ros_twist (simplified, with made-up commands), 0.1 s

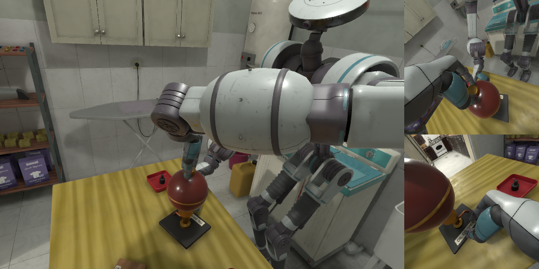R 578 133 34, 19 74 -65, 86 -45 -26, 11, tips 21 35 153, 23 79 154, 9 54 93. L 610 184 247, 1 0 -100, 45 89 0, 25, tips 22 -31 153, 30 -79 154, 4 -74 156. Camera 778 709 639, -31 -83 -45, -95 31 9

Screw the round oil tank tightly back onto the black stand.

right_twist: {linear: {x: 0.000, y: -0.001, z: 0.000}, angular: {x: 0.00, y: 0.00, z: 0.00}}
right_gripper: {position: 0.027}
right_thumb: {thumb_x: 0.000, thumb_y: 0.000, thumb_z: 0.000}
right_index: {index_x: 0.000, index_y: 0.000, index_z: 0.000}
right_middle: {middle_x: 0.000, middle_y: 0.000, middle_z: 0.000}
left_twist: {linear: {x: -0.001, y: 0.006, z: -0.001}, angular: {x: -0.03, y: 0.04, z: -1.82}}
left_gripper: {position: 0.011}
left_thumb: {thumb_x: 0.000, thumb_y: 0.000, thumb_z: 0.000}
left_index: {index_x: 0.000, index_y: 0.000, index_z: 0.000}
left_middle: {middle_x: 0.000, middle_y: 0.000, middle_z: 0.000}
